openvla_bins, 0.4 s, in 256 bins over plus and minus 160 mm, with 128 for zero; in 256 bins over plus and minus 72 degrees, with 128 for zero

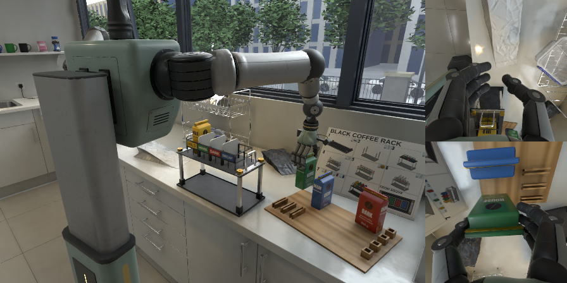R 402 86 1149, 1 94 35, -81 21 -55, 79, tips 0 -52 145, 23 45 147, 0 45 147, -23 44 147. L -291 -166 1484, 1 94 34, 72 -24 65, 21, tips 0 20 145, 23 -18 146, 0 -18 147, -23 -18 147. Base. Camera 661, -2 -94 -34

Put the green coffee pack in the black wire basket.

110 68 110 127 128 128 129 128 128 128 128 128 128 128 128 128 128 128 128 128 128 128 128 128 128 43 128 128 128 128 128 128 128 128 128 128 128 128 128 128 128
